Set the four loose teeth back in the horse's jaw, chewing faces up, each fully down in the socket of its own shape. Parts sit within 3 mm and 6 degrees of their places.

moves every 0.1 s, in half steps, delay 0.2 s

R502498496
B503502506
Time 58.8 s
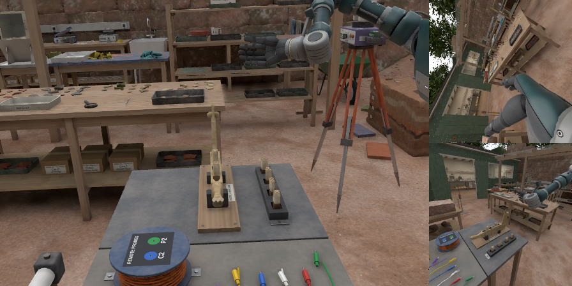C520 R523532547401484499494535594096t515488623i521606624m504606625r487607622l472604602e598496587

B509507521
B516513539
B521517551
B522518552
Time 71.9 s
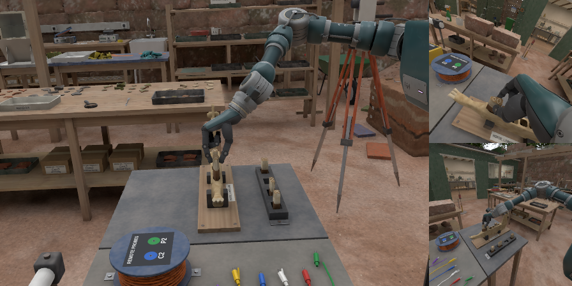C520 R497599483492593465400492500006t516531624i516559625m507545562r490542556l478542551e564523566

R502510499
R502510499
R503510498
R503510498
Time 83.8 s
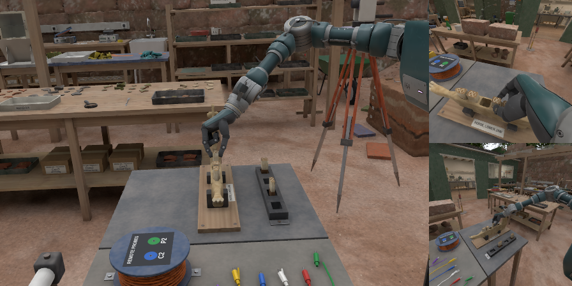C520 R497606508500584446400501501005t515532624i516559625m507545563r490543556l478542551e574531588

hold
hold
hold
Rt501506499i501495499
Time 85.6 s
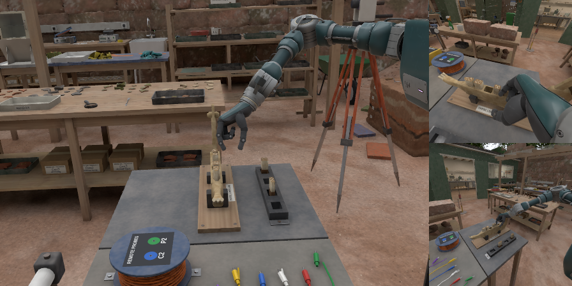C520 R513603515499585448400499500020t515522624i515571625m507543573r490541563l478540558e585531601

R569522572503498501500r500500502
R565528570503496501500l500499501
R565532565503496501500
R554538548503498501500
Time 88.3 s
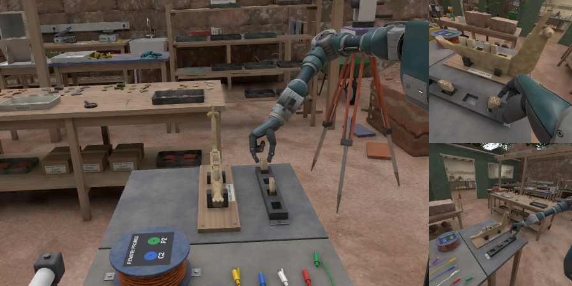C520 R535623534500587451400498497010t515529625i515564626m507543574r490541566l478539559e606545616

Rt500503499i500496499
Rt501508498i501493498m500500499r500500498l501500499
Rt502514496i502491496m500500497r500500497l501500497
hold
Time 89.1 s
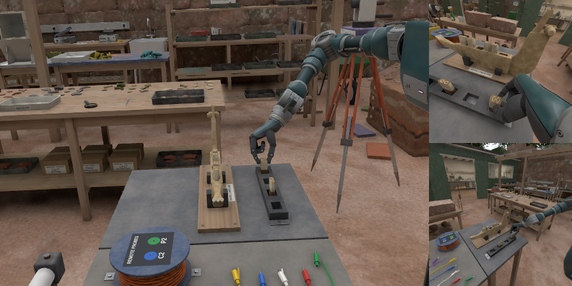C520 R535623533500587451400498497007t515531624i515562626m507544569r490540561l479539556e606546615

hold
R501490497m500500497r500501497l500501498
R501478497
R502460496m500500497
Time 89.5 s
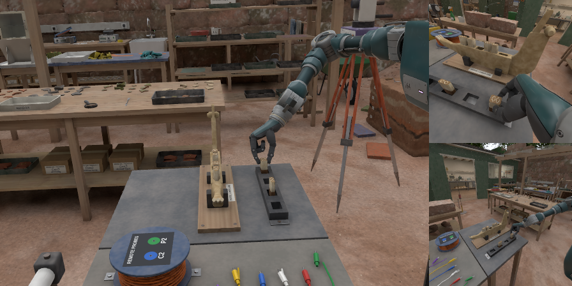C520 R535623533500587451400498497007t515530625i516562626m507544566r491541558l479539553e606545616

R500448493m500501498r499501499l500501499
R488444479
R475446462498500501500
R460448440t502512496r500501499l500501499e445478471
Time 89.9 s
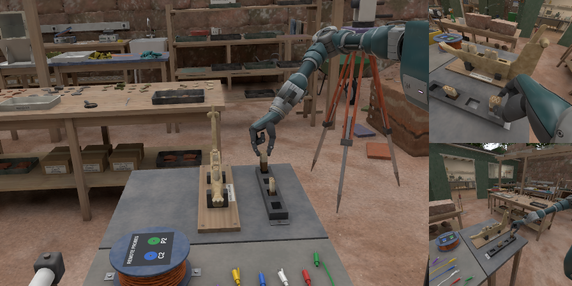C520 R534613532500587451400498497008t515530624i516562626m507544563r490542557l478541552e606541616

R449450426499502503500
R443452418
R442454416
R440458420499500503500
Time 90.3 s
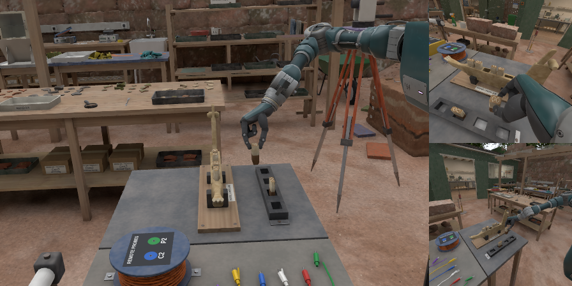C520 R524603518498587451400497498008t515531624i516562626m507545563r490543556l478542551e593537608

R437462427
R438470443499502503500
R437478460e455484450
R439492480e467488457
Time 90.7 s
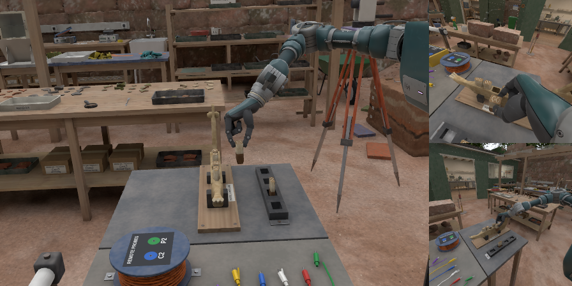C520 R511596503497587450400496498008t516531624i516562626m507545563r490543556l478542551e580534596

R441500491499500503500e475490466
R456506498e482502476
R471496500e489498483
R490500499
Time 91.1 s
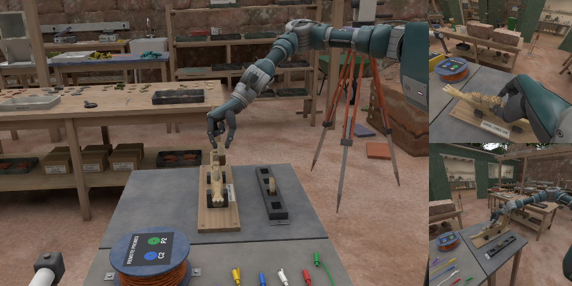C520 R499595500497587450400495498008t516531624i516562626m507545563r490543556l478542551e574532588

hold
hold
hold
hold
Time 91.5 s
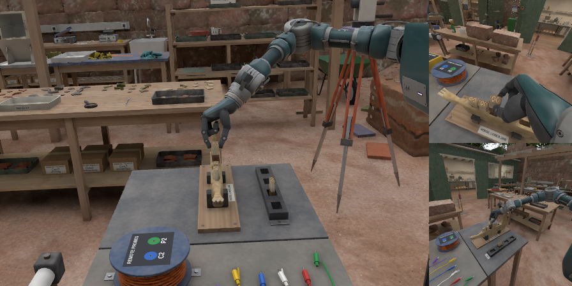C520 R497595501496587450400495498008t516531624i516562626m507545563r490543556l478542551e573532587

hold
R503500498501502502500
R503504498499504503500
R506508498
R506510498498504501500
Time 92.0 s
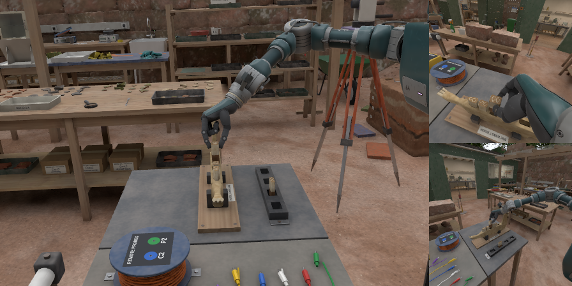C520 R497596501495587450400494500008t516531624i516562626m507545563r490543556l478542551e574533587

R503510498
R503512498
R502512499499500503500
R503510498
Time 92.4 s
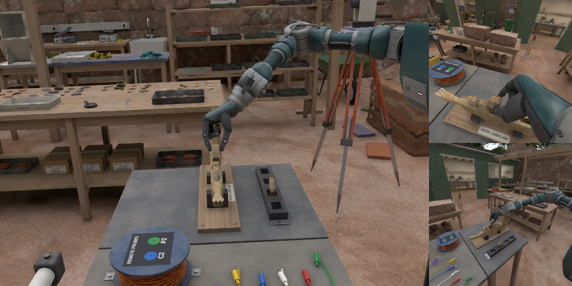C520 R497598501494586450400493501008t516531624i516562626m507545563r490543556l478542551e574535588

R503510498
R503510498
R501510497t502512497
R501510497
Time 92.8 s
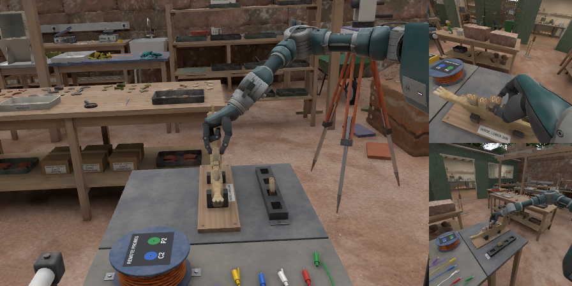C520 R497601501493586449400492502008t516531624i516562626m507545563r490543556l478542551e574538588

R503510498
R503510498
R503510498
R503510498
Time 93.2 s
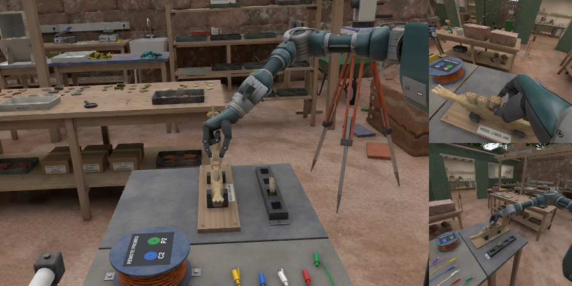C520 R497603501493586449400492502008t516530624i516562626m507545563r490543556l478542551e574539588

R503510498
R502510499
R502512499
R503512498
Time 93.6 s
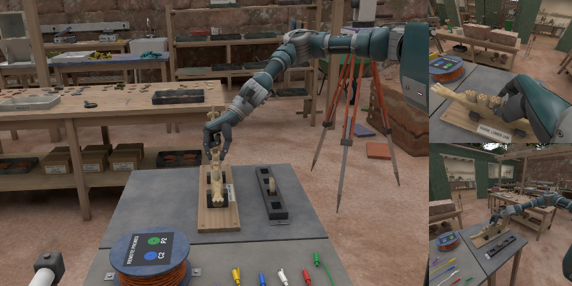C520 R497605501493586449400492502008t516531624i516562626m507545563r490543556l478542551e574541588

R503510498
hold
R503502498502500499500
hold
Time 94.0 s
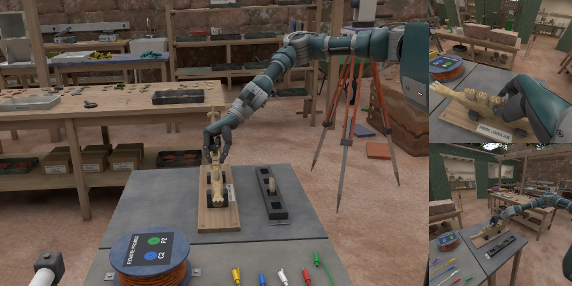C520 R497607501492586449400492502008t516531624i516562626m507545563r490543556l478542551e574542588

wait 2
Rt501506499i501494498
Rt499500500i500499500
R503500498t500499500i500501500
R503498498t500498500i500501500
R502490496t500498500i500502500
R503478498t500497500i500502500
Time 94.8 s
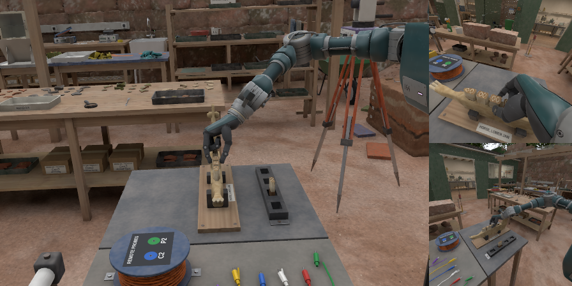C520 R497607501493586450400493501010t516529624i516564626m507545563r490543556l478542551e573542587

R505468497t500493500i500507500m500499504r500500503l500499503
R511468495504500499500t499499500i499502500m500499507r500499504
R529478490513500498500m500499507r500498507l501498506
R549490484522498497500m499500506l500499503e496472493
